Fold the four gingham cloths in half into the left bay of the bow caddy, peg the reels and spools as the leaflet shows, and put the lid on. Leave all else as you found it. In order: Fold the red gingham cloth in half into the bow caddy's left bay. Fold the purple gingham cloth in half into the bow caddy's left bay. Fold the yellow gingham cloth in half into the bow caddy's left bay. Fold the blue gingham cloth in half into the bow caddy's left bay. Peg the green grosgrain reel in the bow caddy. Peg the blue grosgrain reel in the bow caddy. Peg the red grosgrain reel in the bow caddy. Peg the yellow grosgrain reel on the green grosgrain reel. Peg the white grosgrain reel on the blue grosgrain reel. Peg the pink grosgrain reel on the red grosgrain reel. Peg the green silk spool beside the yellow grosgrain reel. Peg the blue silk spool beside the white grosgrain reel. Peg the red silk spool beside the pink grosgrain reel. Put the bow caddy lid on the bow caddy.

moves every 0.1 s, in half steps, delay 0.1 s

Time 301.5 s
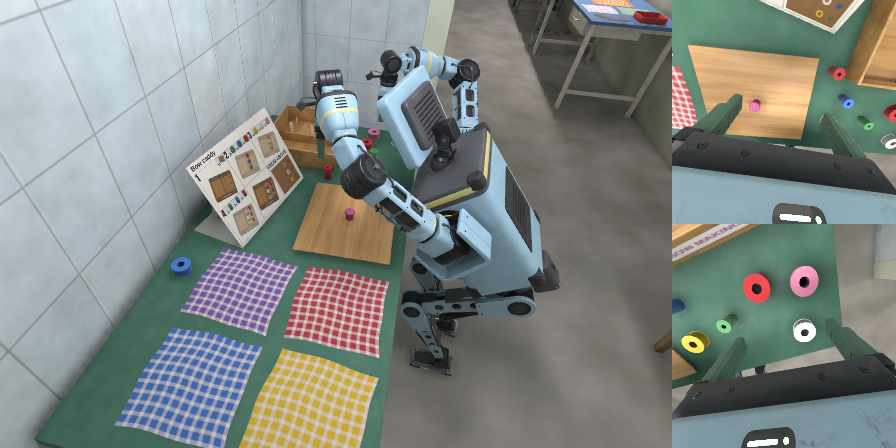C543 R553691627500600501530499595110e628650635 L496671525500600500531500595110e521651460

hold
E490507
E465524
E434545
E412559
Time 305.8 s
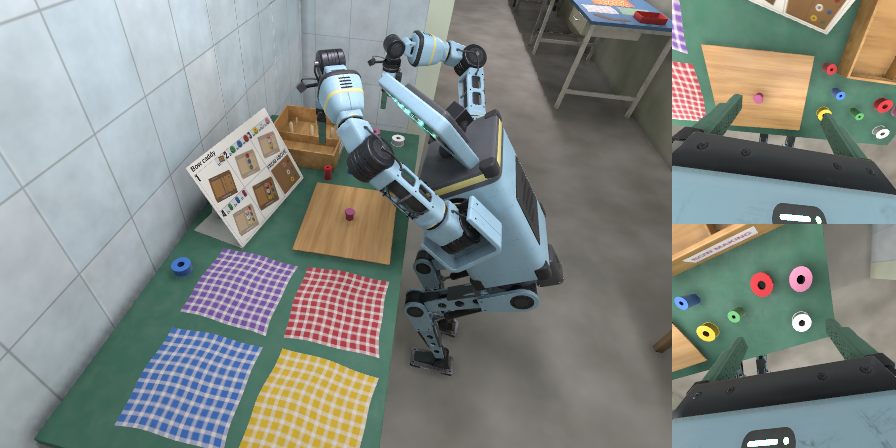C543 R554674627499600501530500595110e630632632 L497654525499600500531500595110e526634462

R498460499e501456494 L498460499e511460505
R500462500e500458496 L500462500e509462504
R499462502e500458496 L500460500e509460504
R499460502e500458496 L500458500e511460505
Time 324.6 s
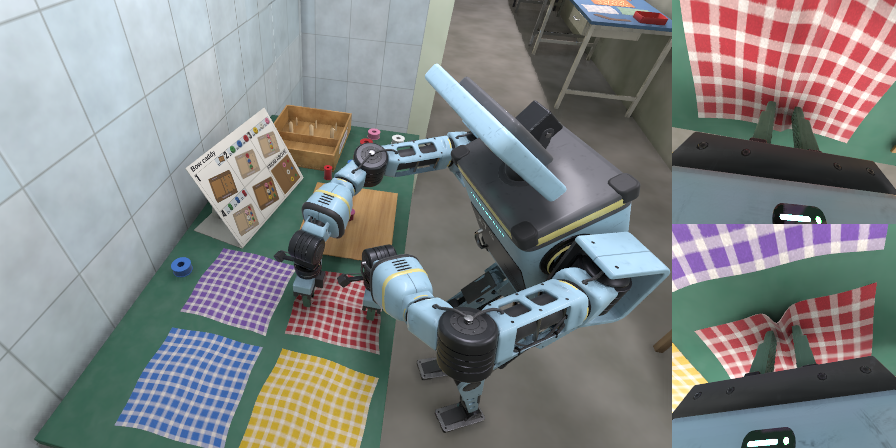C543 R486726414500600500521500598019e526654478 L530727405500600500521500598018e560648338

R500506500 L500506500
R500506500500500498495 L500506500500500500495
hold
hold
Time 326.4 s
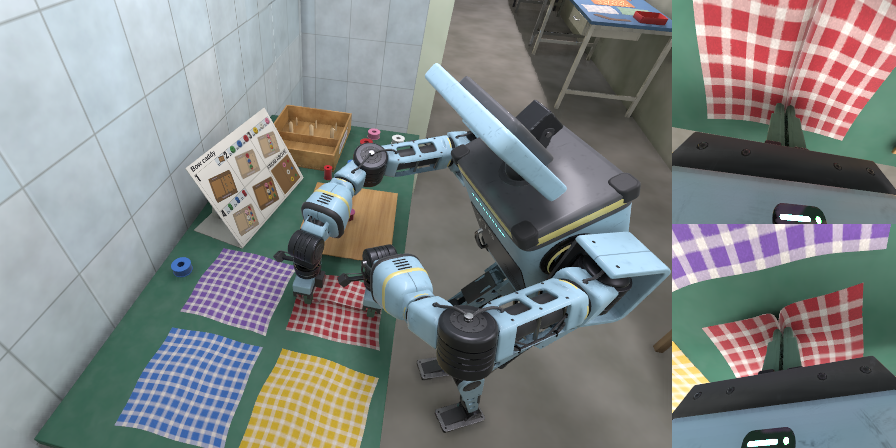C543 R486726414500600500521500598002e526654478 L530727405500600500521500598002e560647338

hold
R500500500 L502500500
R500492500 L502492500
R500482500 L500482500
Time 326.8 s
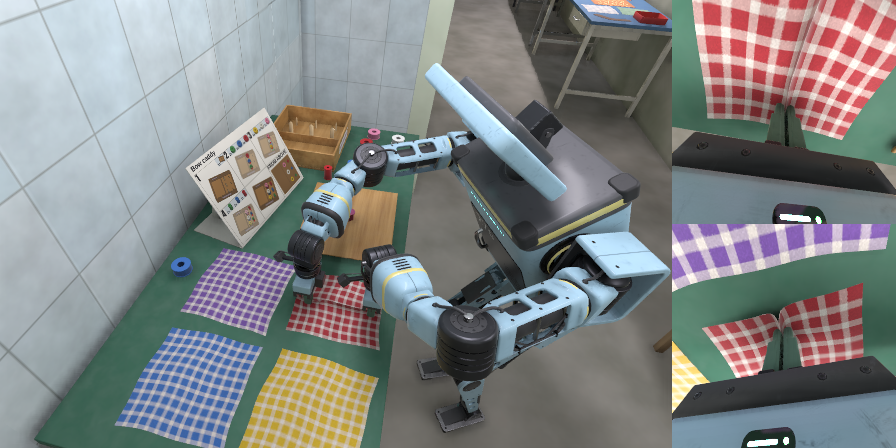C543 R486725414501600500521500598002e526654478 L530727405500600500521500598002e560647338

R500474502 L500476500
R500472500 L502472500
R500470500e500476502 L500468500
R500466500 L500466500
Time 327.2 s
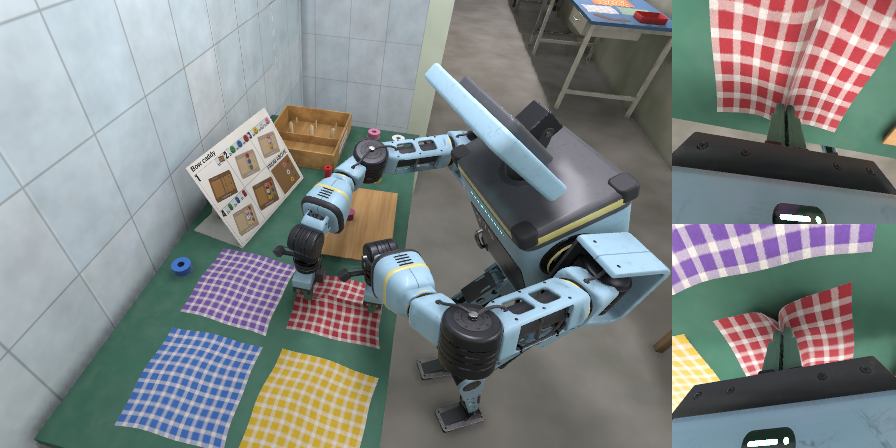C543 R486719414500600500521500598002e525650479 L530720405500600500521500598002e560644337

R500460502 L502462500
R500456500 L500456500e504472499
R500452500 L500452500e504466499
R500448500 L500448500
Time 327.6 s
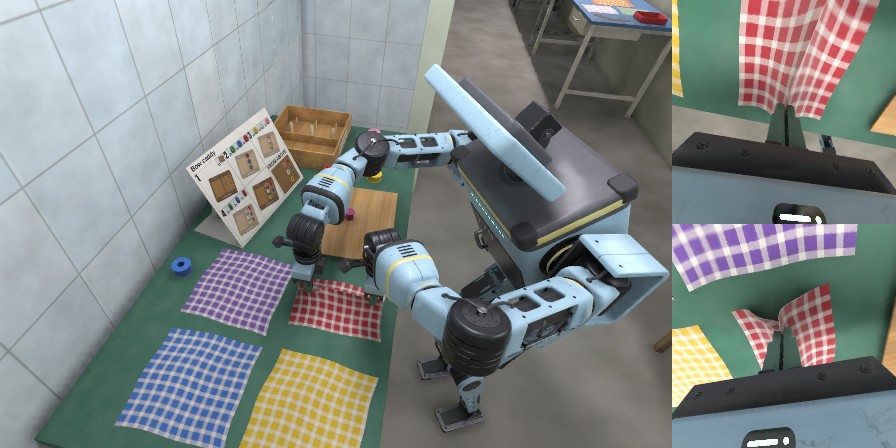C543 R486710414500600500521500598002e525644480 L530711405500600500521500598002e561638336

R498446500 L500448500
R500450500 L502450500
R500448500 L500448500
R500450500 L500448500
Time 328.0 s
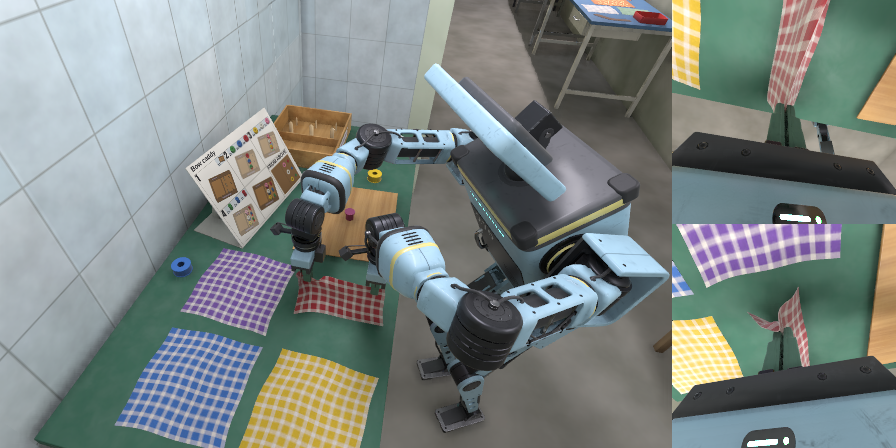C543 R486698414501600500521500598002e526639480 L530699405500600500521500598002e563632336

R498450500e507470495 L500448500e504486501
R500452500 L500452498e508474500
R500456500 L502458498e511468498
R498464500 L500464500
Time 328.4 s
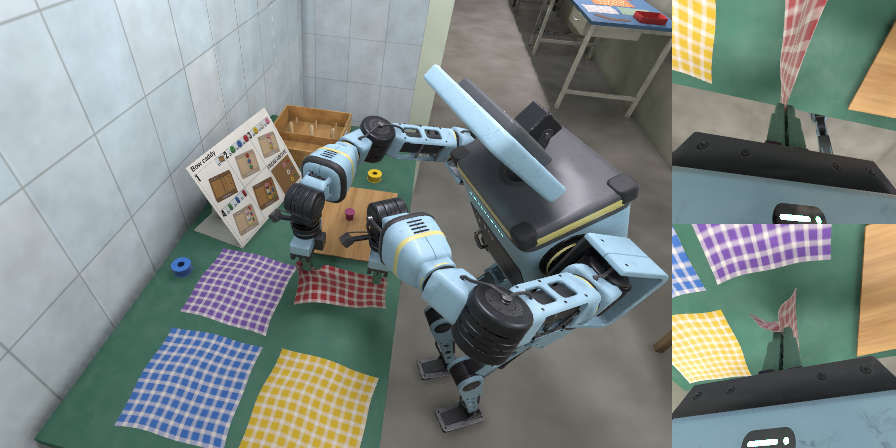C543 R486687414500600500521500598002e527632479 L531688405500600500521500598002e565627336

R500478500 L500476500
R498486500
L500496500
hold
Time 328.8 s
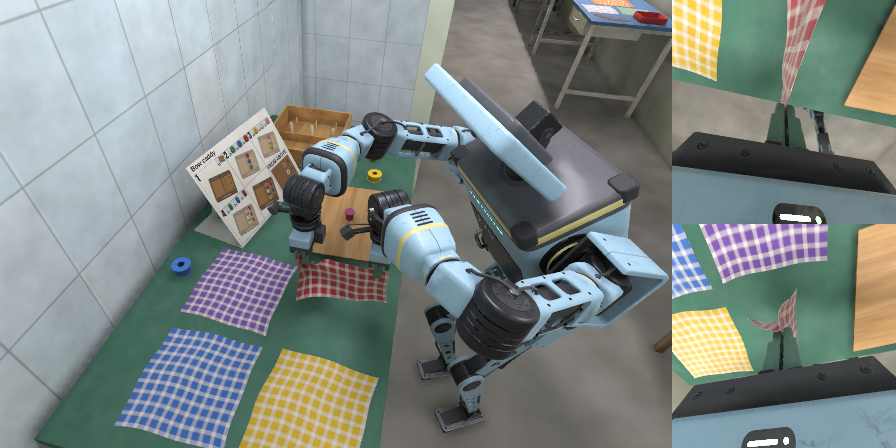C543 R486684414501600500521500598002e528631479 L530685405500600500521500598002e565625336

hold
hold
hold
hold
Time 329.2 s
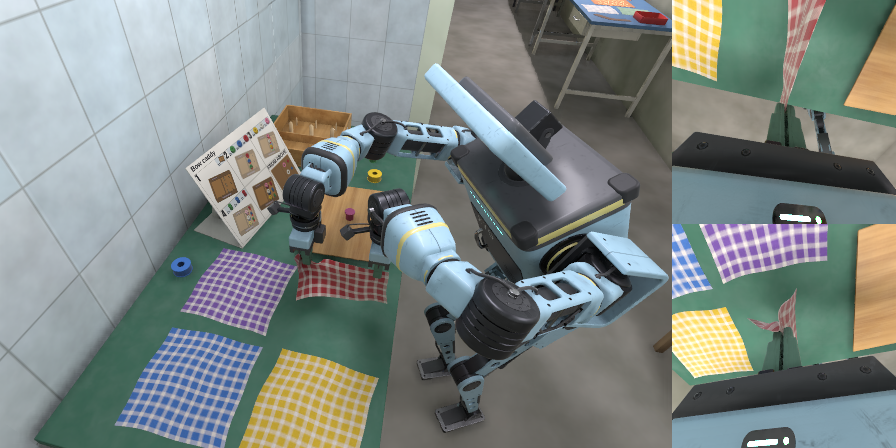C543 R486684414501600500521500598002e528631479 L531685405500600500521500598002e565625336

L502500500
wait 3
R500498498498496502500 L502498502498496500500
R503496495496492501500 L503496505496492499500
R506492493494488501500 L504494509492490500500
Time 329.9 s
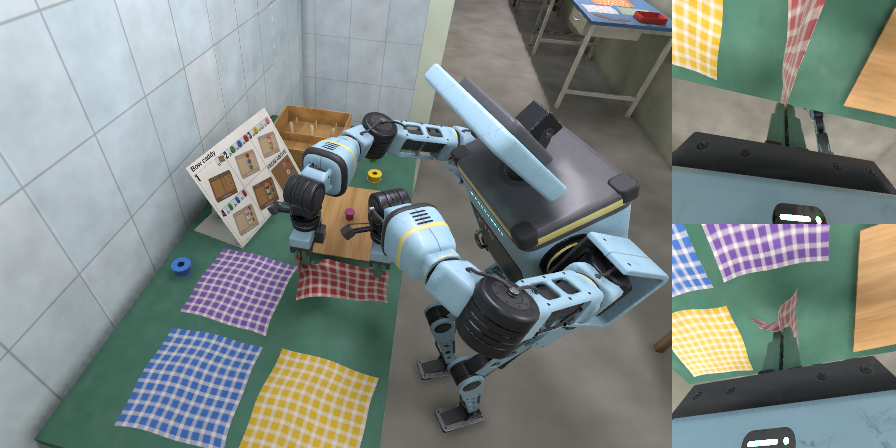C543 R486684413500600499518501598002e528631479 L531685406500600498518502598002e565625337

R507492489490486500500 L506492512490486500500
R507490487488484499500 L505490513490484500500
R509490488488484499500 L507490514490484498500
R509490486488482499500 L507490514488482497500
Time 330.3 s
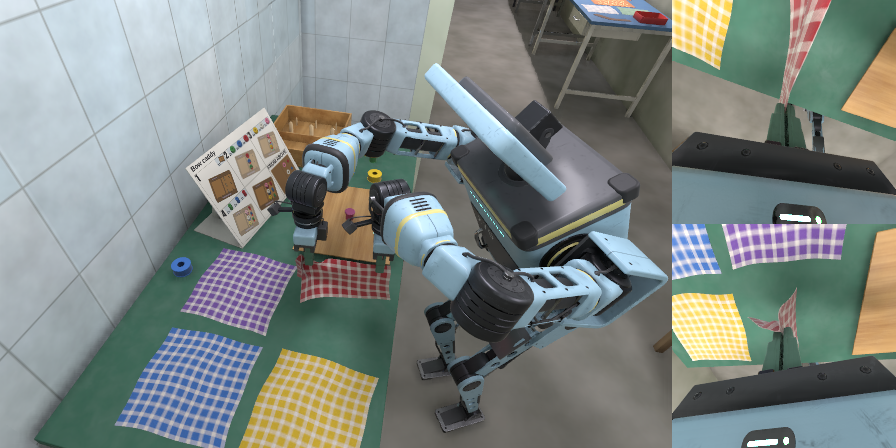C543 R488681411501600491507509599002e527631482 L532683409502600491507509599002e563621343

R509490486488482499500 L505490513488482499500
R511490486488482499500 L507490514488482499500
R509490488488482499500 L507490514488482499500
R509490488488482497500 L507490514488482499500
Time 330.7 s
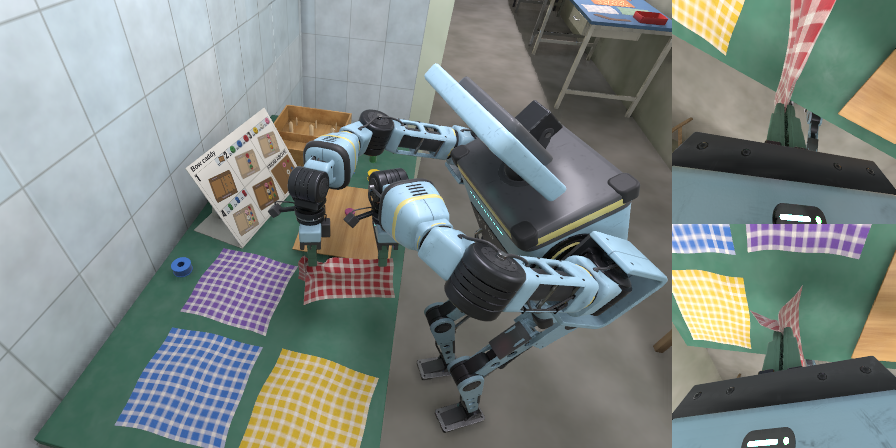C543 R490679408504598482493518598002e526632485 L534681412504598482493519598002e562618351

R509490488488482497500 L507488514488482499500e498482534
R509490486488484499500 L507488514490484500500e501480533
R511488486488484499500 L507490514490484500500
R511488486488482499500 L507490514488482499500
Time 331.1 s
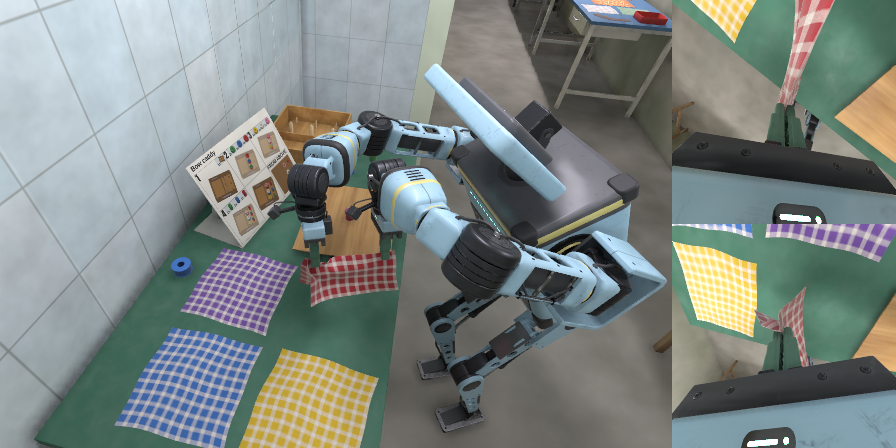C543 R492677405508596474481527595002e526634486 L535678415508596474481527594002e561615358

R509490488488482499500 L507490514488482497500
R507490489488484499500 L505490513488484499500
R507490489490486500500 L505490513490484500500
R506492491492488500500 L506492510492488498500
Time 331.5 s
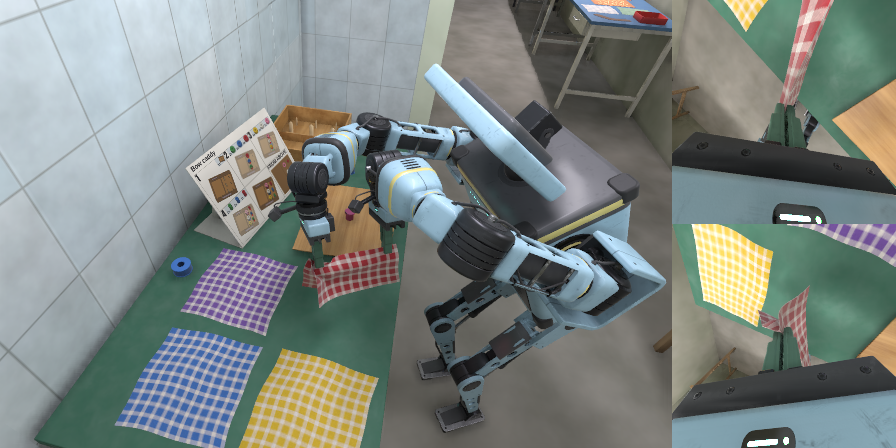C543 R494675403512594468470534589002e525635487 L536676418512594467469535588002e561613365

R506494493494490501500 L505494505494492499500
R503498497
L502500502500498500500
hold
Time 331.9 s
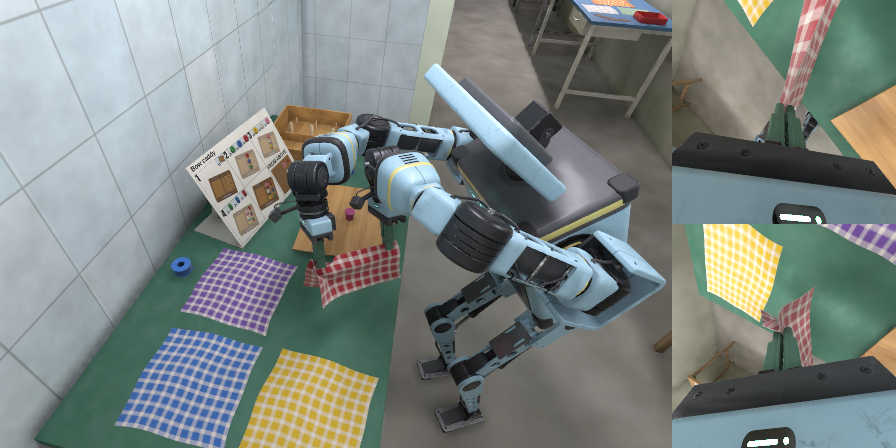C543 R495674402513593466466537586002e525636487 L537675419514593465466537586002e561613367

hold
L500500500
B500498499
B500496496
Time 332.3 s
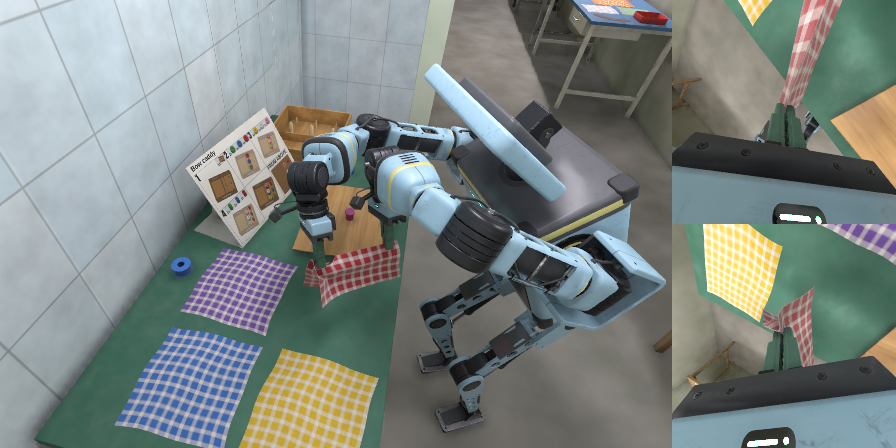C543 R495674402513593466466537587002e525636487 L537675419514593465466537586002e560613368

B501492493
B502489490
B502486487
B501483485
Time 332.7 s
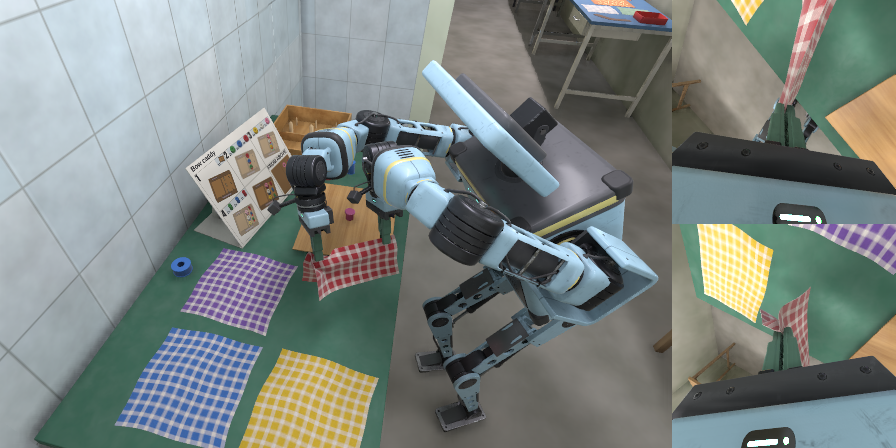C543 R492674410512593466468537588002e525636495 L535675426513593465468537587002e557613374

B502479482
B502476479
B502474477
B503472475
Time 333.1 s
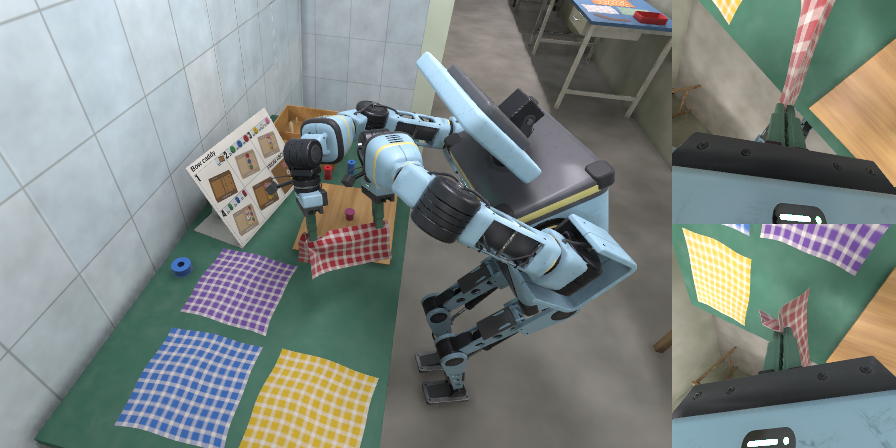C543 R488674429510593465474537589002e526636511 L531675442511593464474537589002e550613389

B503470472
B503468471
B503465469
B503464468
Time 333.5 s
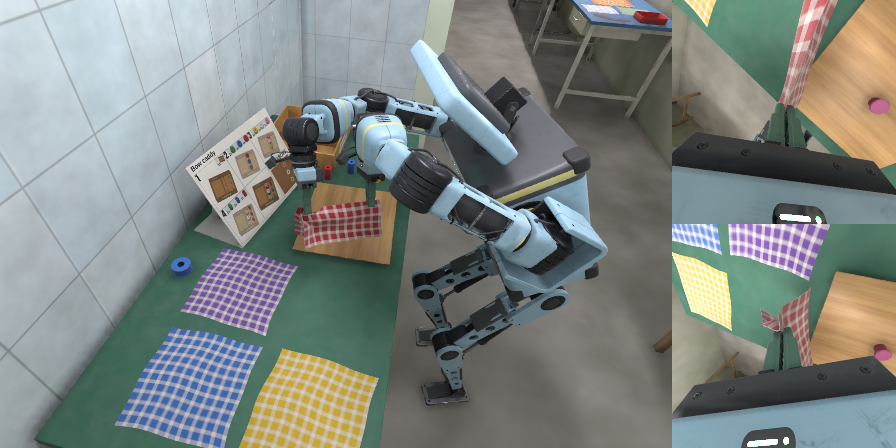C543 R483674456507593464482537591002e528636535 L528675465507593463482537591002e542613411

B503463467
B503462466
B503461465
B503461465
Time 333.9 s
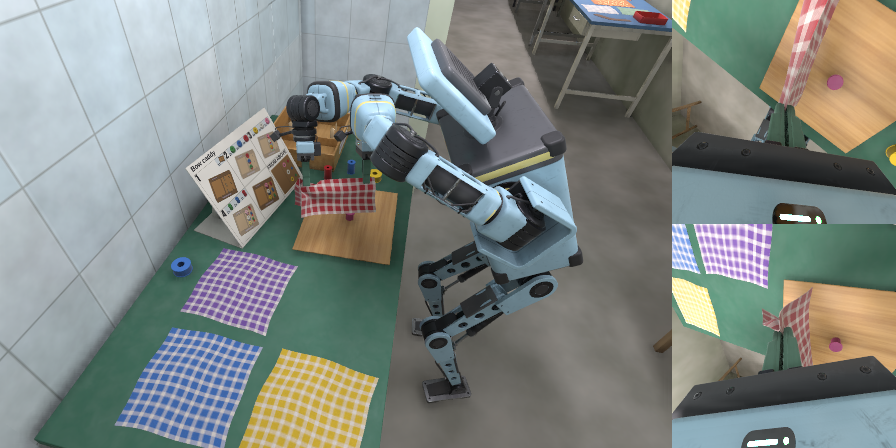C543 R481674488503593463491537593002e534636562 L526675493504593463491537592002e534613437

B503462466
B503462466
B503462466
B503463467
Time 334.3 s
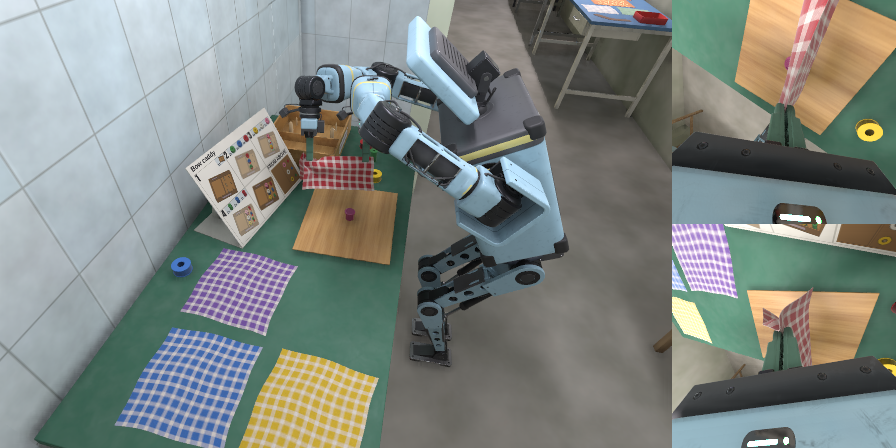C543 R482674521499593463501537593002e543636588 L528675520500593463501537593002e530613464

B503465469
B503466470
B503468471
B503470473
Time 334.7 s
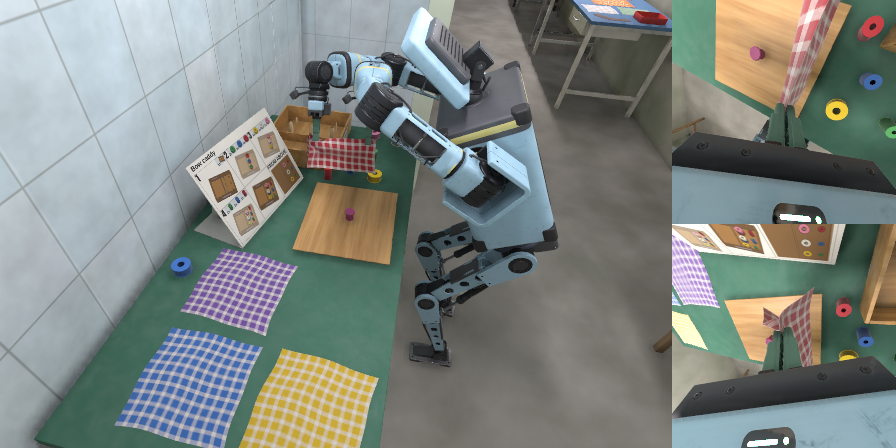C543 R486674550496593463510537592002e553636611 L531675545496593463510537592002e528613489

B502472475
B502475477
B502478480
B502480482
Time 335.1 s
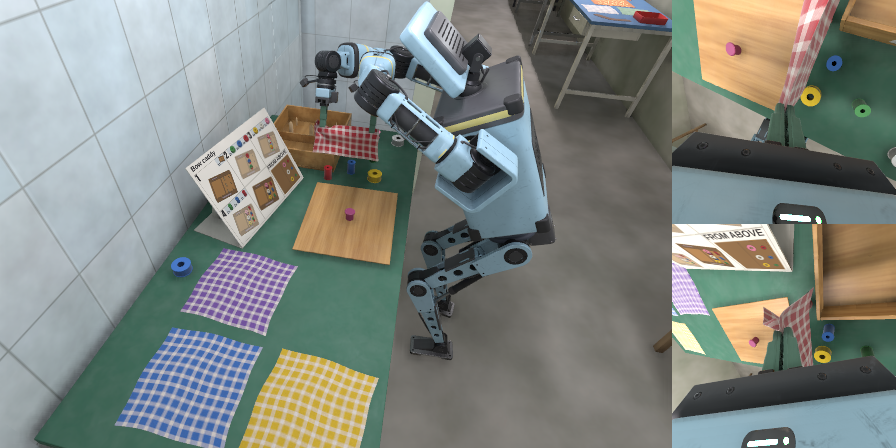C543 R491674571493593464516537591002e562636627 L536675563493593463516538591002e529613507

B502483485
B501486488
B501490491
B501493494
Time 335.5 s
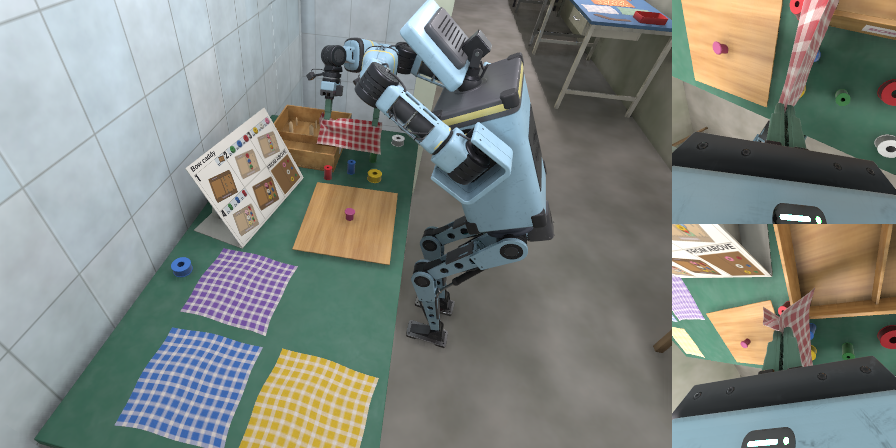C543 R495674583492593464520537591002e567636636 L539675573492593463520538591002e530613517

hold
B504499499
B516500500
B531501500
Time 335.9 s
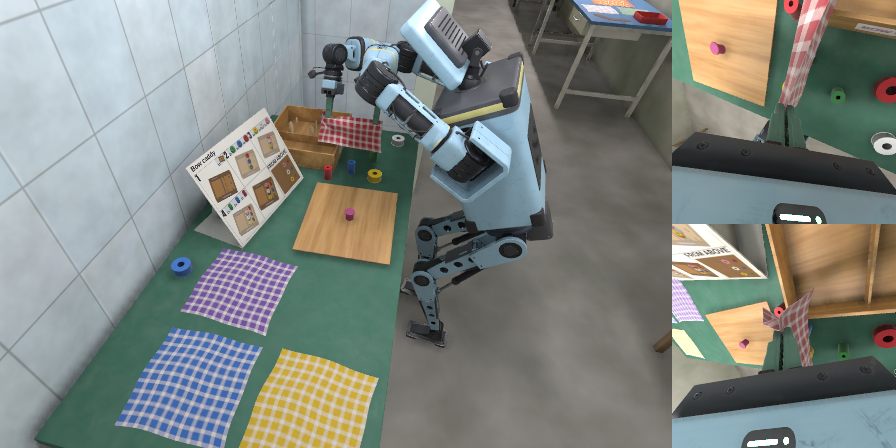C543 R493673585491593464520537591002e566636638 L538675575491593464520537591002e527613520

B544501500
B553500500
B557500500
B555501500
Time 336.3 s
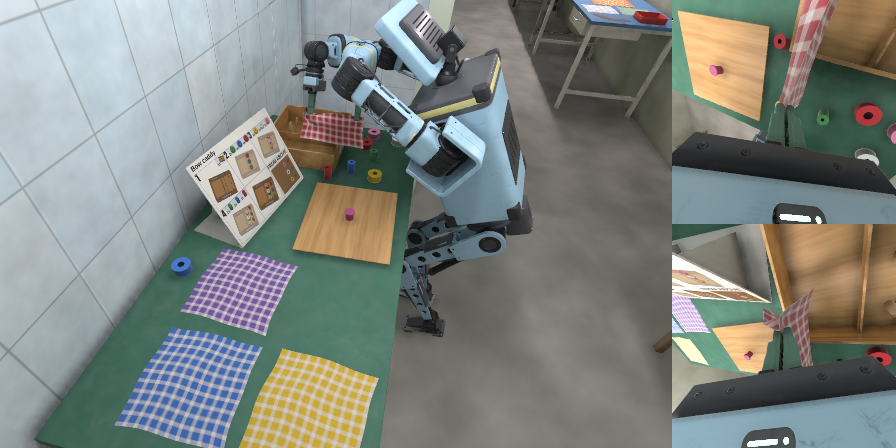C543 R472674593492593464520537591002e545636646 L516675583492593464520537591002e507613528

B549501501
B540500501
B526500500
B511500500
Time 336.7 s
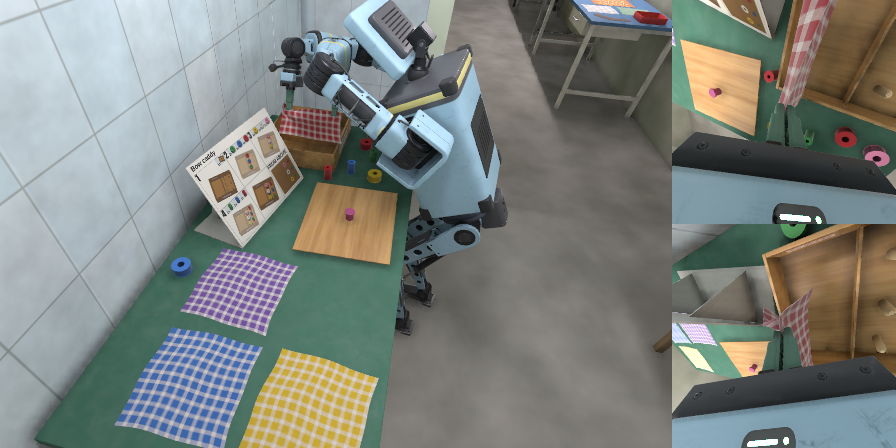C543 R454675599492593464520537591002e528636652 L498676590492593463520537591002e490613534

hold
hold
hold
hold
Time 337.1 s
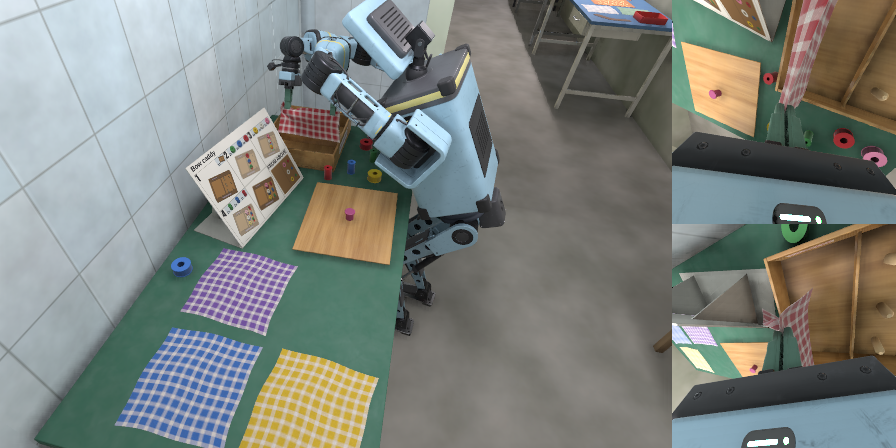C543 R455674599492593464520537591002e528636652 L500675589492593464520537591002e490613534

hold
hold
hold
R500500500
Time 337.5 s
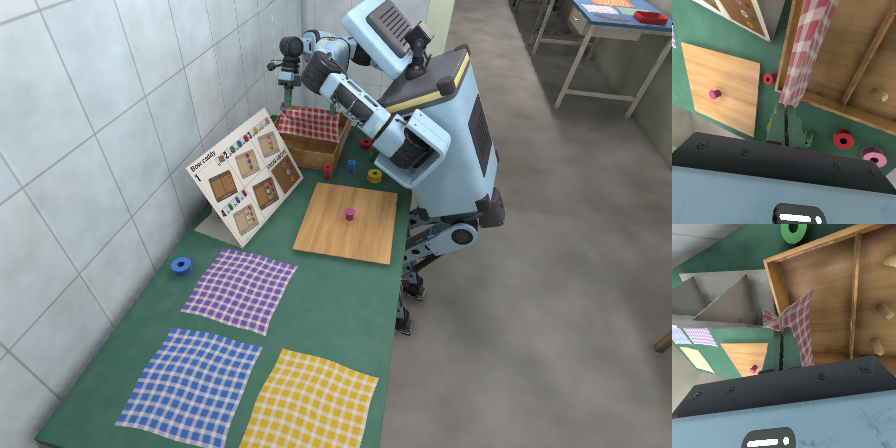C543 R455674599492593464520537591002e528636653 L499675589492593464520537591002e490613534

hold
hold
hold
hold
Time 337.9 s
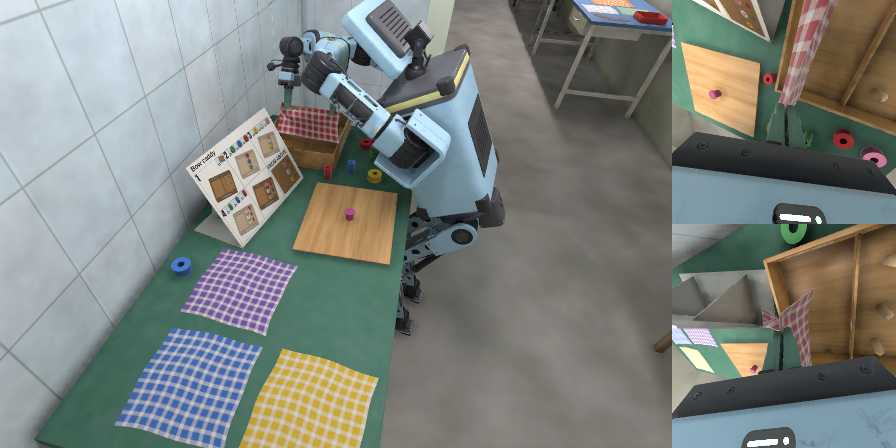C543 R455674599492593464520537591002e528636653 L499675590492593464520537591002e490613534

hold
hold
hold
L500500500
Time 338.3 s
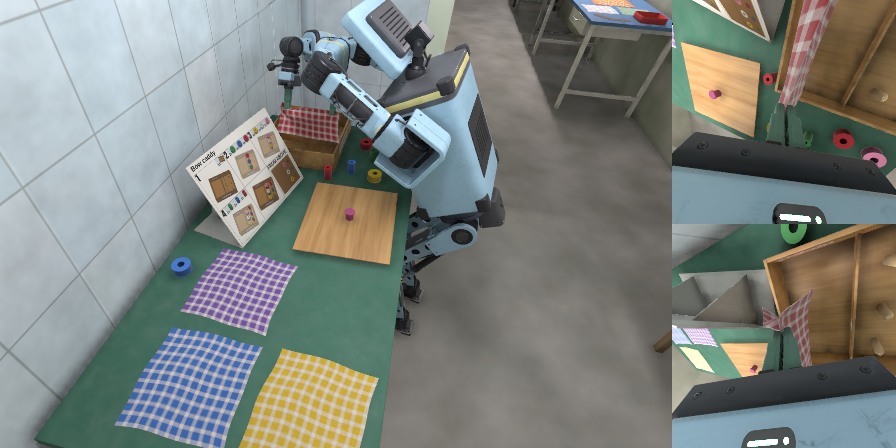C543 R455674599492593464520537591002e528636653 L499675590492593464520537591002e490613534

hold
hold
hold
hold
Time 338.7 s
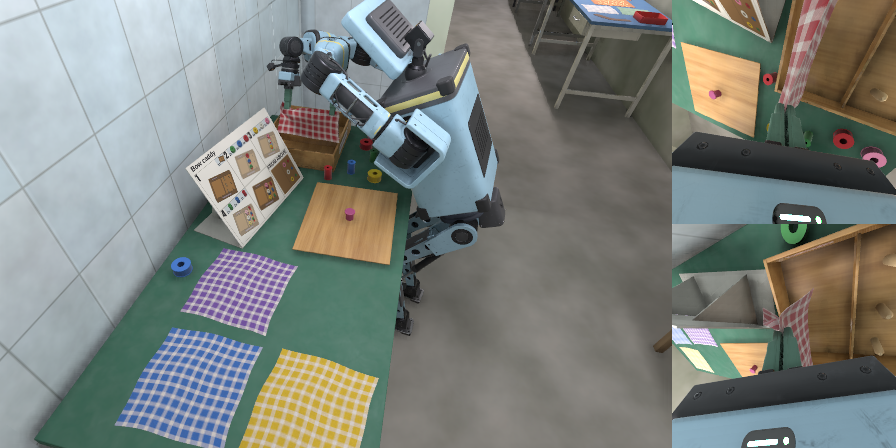C543 R455674599492593464520537591002e528636653 L499675590492593464520537591002e490613534

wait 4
R493504505 L493504505
R485508510 L487508510
R477512513 L477512513
R472514516 L474514517
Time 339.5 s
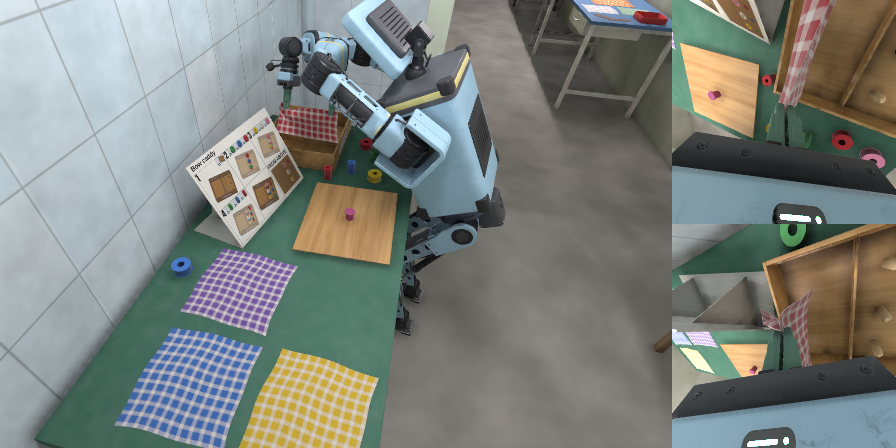C543 R453675601492593464520537591002e527637651 L497676591492593463520537591002e489615535

R472522516 L474522517
R476528516499500503500 L478530515
R487536510 L488538509
R495542504500500500500 L497542503
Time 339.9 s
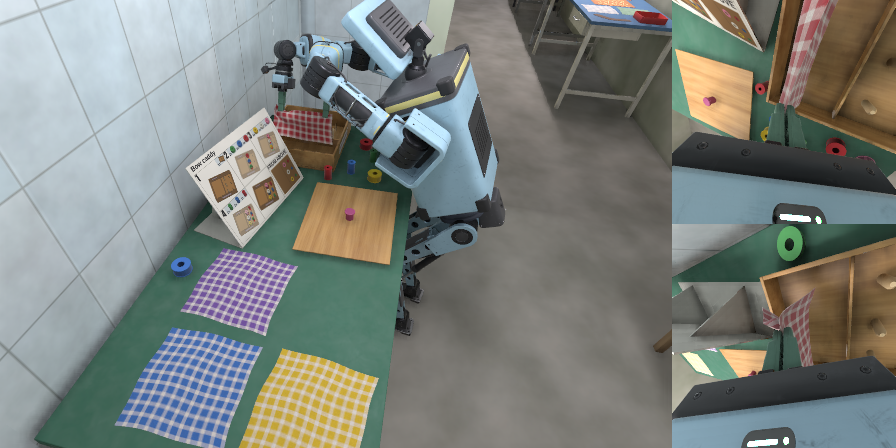C543 R447681604492593463520538591002e525641648 L492682594492593463520537591002e488619538

R500546500 L500544500500500500500
R499544498 L501544497e496516506
R498538494 L500540494
R497532488 L497532488
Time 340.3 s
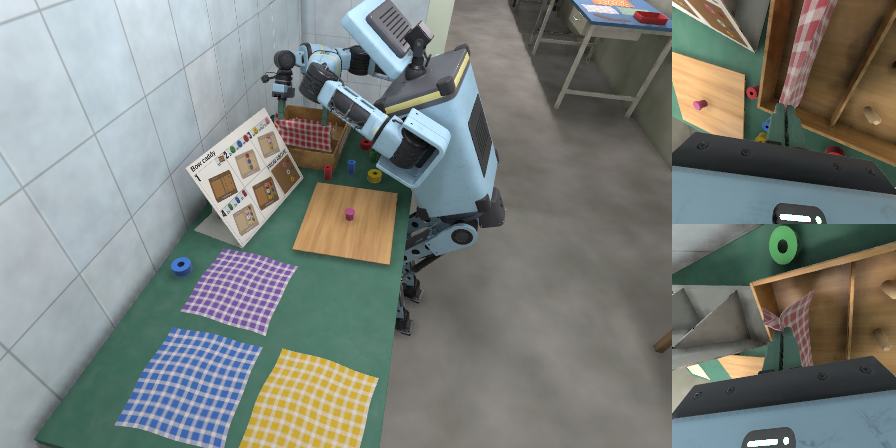C543 R447690604492593463520537591002e524646648 L492691594492593463520538590002e487623539

R496522480 L496522480
R495514476e494502485 L497512475
R494510474e493496481 L495508476
R494506474 L495508476
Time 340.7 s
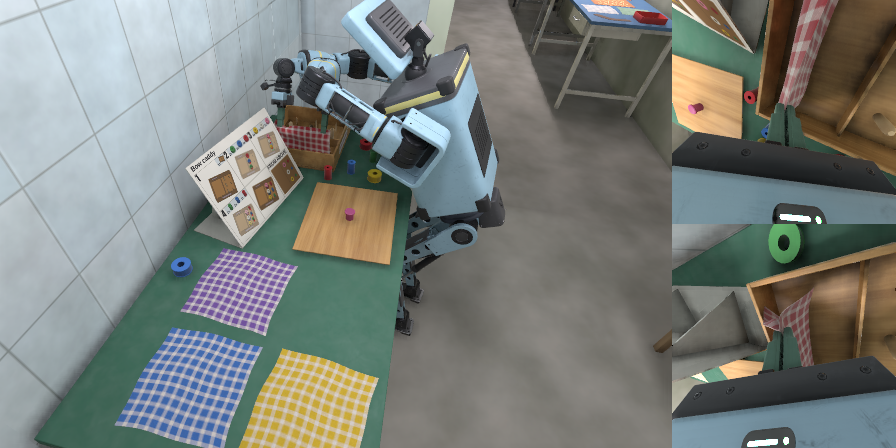C543 R446695599492593464520537591002e523647645 L491696590492593464520537591002e485624535

R495508476 L494508474
R494510474 L494510474
R492510475 L495510476
R493510477 L496510478
